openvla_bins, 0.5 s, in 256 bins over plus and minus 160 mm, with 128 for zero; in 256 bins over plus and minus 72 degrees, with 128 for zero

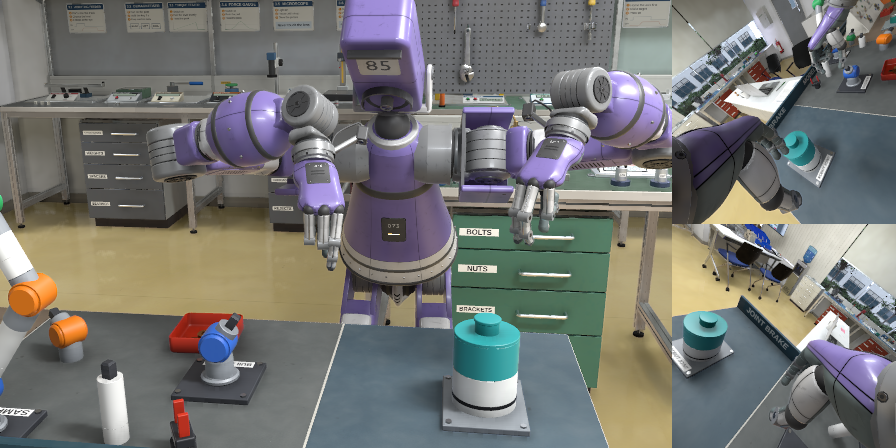R -10 46 1068, 1 96 29, 12 28 -95, 22, tips 15 21 124, 15 72 126, 6 43 74, -10 40 66. L 295 8 1081, 1 96 28, 63 -22 74, 54, tips 15 -12 124, 23 -81 126, 6 -82 125, -10 -40 66. Base. Camera 558, -1 -96 -29

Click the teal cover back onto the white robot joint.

done
